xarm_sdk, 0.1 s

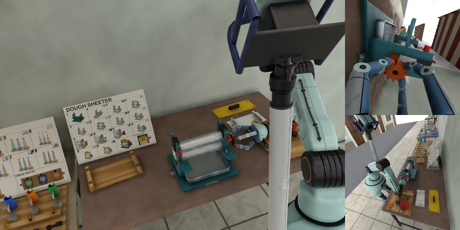R 396 71 113, 3 100 -5, 28 4 96, 37, tips 0 -34 146, 9 5 146, -30 17 146. Base. Camera -491 597 978, 80 -21 -57, -31 -95 -10
arm.set_servo_cartesian([395.9, 71.1, 113.1, 93.1, -16.3, 177.6])
arm.set_gripper_position(220)
arm.move_thumb(0.0, -34.5, 146.1)
arm.move_index(9.0, 5.0, 146.1)
arm.move_middle(-30.1, 16.6, 145.6)
base.move(0.0, 0.0, 0.0)

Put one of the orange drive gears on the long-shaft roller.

arm.set_servo_cartesian([395.4, 81.8, 113.1, 93.2, -16.4, 177.7])
arm.set_gripper_position(129)
arm.move_thumb(1.0, -16.5, 140.1)
arm.move_index(-7.4, -8.1, 133.6)
arm.move_middle(-13.1, 5.6, 139.6)
